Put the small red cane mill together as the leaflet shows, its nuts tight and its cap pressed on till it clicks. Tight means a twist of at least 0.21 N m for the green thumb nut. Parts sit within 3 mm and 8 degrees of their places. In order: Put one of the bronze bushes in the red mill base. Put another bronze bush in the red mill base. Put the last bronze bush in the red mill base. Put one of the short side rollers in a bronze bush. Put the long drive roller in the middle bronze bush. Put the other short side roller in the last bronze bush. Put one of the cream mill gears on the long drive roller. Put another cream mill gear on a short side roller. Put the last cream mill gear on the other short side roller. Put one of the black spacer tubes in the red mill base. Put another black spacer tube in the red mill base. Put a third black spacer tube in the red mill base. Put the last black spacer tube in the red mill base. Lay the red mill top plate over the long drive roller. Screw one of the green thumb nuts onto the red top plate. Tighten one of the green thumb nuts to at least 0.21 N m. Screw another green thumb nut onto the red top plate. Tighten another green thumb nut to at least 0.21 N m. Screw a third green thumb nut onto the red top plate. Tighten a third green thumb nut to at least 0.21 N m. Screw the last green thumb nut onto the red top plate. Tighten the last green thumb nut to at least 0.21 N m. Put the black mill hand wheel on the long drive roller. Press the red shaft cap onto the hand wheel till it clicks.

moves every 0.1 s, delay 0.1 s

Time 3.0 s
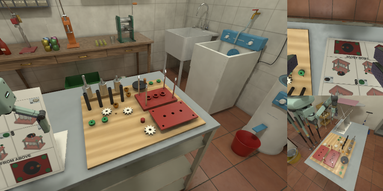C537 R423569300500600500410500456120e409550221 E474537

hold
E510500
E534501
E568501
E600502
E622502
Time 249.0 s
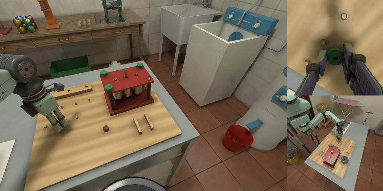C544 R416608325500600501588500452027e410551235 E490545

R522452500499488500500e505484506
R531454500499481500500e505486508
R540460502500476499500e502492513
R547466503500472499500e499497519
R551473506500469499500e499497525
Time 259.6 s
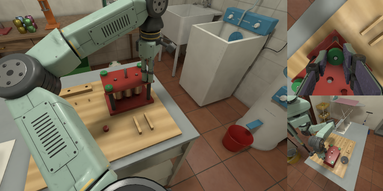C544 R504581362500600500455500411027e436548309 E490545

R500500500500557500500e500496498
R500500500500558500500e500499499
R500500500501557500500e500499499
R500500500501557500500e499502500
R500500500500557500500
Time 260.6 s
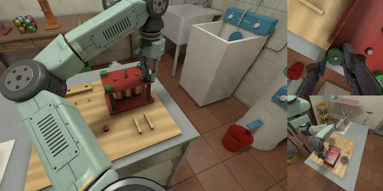C544 R504581362500600500421500561027e436552311 E490545

R500500500500501500514
R500500500500498500509
R500500500500480500500e499491495
R500500500500459500500
R500500500500448500500
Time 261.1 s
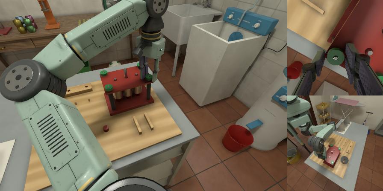C545 R504581362500600500415500553036e436551310 E490545

R500500501500445500500
R500500501500445500500
R500499500501445500500
R499499500501445500500
R499500500500446499500e500492495
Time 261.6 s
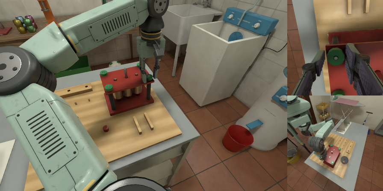C544 R504581362500600500408500460036e437541306 E490545

R500500501500446499500e500497498
R500500501500445500500e500501500
R500500500500446500500e501498499
R500500500500445500500e499501500
R499500500500445500500e499503501
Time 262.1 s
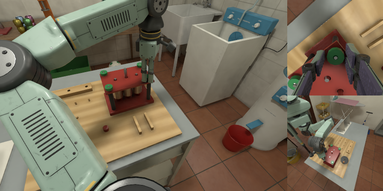C544 R504581362500600500482500402036e437538304 E490545

R499500500500445500500e499502500
R500500499500445500500e499501500
R500500499500445500500e500498499
R500500500500445500500e500500500
R499500500500445500500e500499499
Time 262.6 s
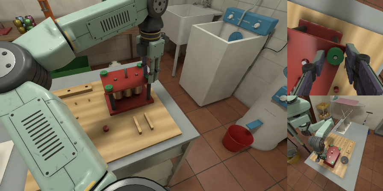C544 R504581362500600500572500431036e437539304 E490545

R500500500500445500500e500500500
R500500499500444500500e500499499
R500500499500444500500e499504502
R500500500500444500500e500499499
R501500500500445500500e500501501
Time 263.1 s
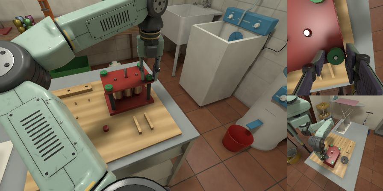C544 R503581362500600500598500522036e437539304 E490545

R500499500500449500482e501498499
R500500500500466500500
R500500500500489500500
R500500500500518500500
R500500500500541500500
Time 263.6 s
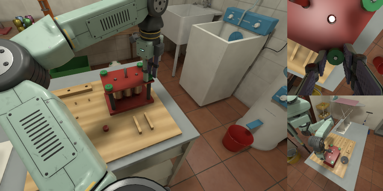C544 R504581362500600500561500579028e437538303 E490545

R500500500500553500500
R500500500500556500500
R500500500500555500500
R500500500500556500500e500508505
R500500500500555500500
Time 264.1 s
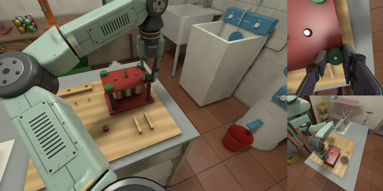C544 R504581362500600500600500504027e436546308 E490545

R500500500500556500500e500498499
R500500500500555500500
R500500500500556500500e501498500
R500500500500555500500e501498500
R500500500500555500500e501496499
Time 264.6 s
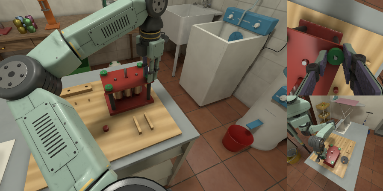C545 R504581362500600500558500418027e436548309 E490545

R500500500500554500500e500500500
R500500500500555500500e500503502
R500500500500555500500e500500500
R500500499500555500500e500500500
R500500499500555500500e500498499
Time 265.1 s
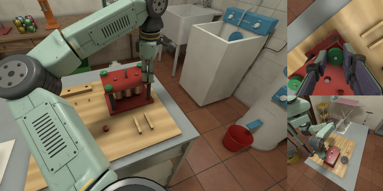C544 R504581362500600500463500407027e436548309 E490545

R500500499500555500500
R500500499500556500500e500499499
R500500499500556500500e500500500
R500500499500555500500e500498499
R500500499500556500500e499501500
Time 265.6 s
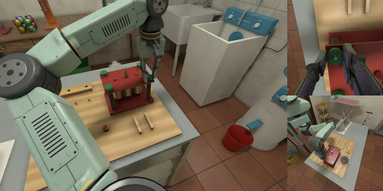C544 R504581362500600500402500479027e436547309 E490545

R500500499500554500500
R500500500500552500500
R500500500500533500500
R500500500500514500500
hold
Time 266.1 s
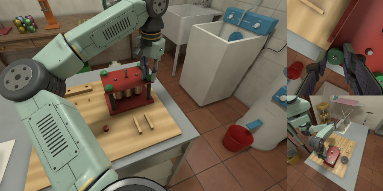C544 R504581362500600500421500562027e436552311 E490545

hold
R500500500500501500515
R500500500500498500509
R500500500500479500500
R500500500500458500500
